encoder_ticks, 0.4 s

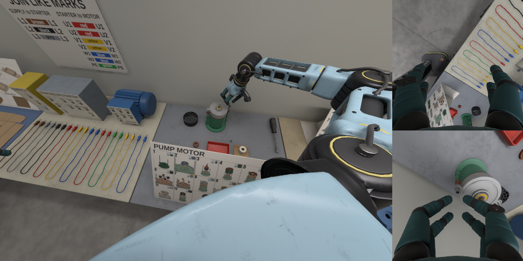R joints 74 76 -86 99 -101 66 113, 500 -405 188, 24 0 -97, -2 100 0, 17, tips 18 -17 131, 19 17 131, -19 16 131, -19 -16 131. L joints 136 82 -123 113 -80 100 29, 399 383 354, 0 0 -100, 100 0 0, 112, tips 19 66 131, 19 -66 131, -19 -66 131, -19 66 131. Torso joints 849. Base. Head -26 57. Camera 116 -30 685, 48 -23 -84, -43 -90 0
2891,2918,1067,3174,894,2799,3337,17,18,-17,131,19,17,131,-19,16,131,-19,-16,131,3598,2987,648,3330,1138,3183,2383,112,19,66,131,19,-66,131,-19,-66,131,-19,66,131,849,0,0,2048,1755,2700

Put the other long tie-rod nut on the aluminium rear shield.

2910,2922,1066,3179,903,2817,3335,18,18,-17,131,19,18,131,-19,16,131,-19,-16,131,3597,2987,648,3330,1138,3183,2382,112,19,66,131,19,-66,131,-19,-66,131,-19,66,131,849,0,0,2048,1756,2700
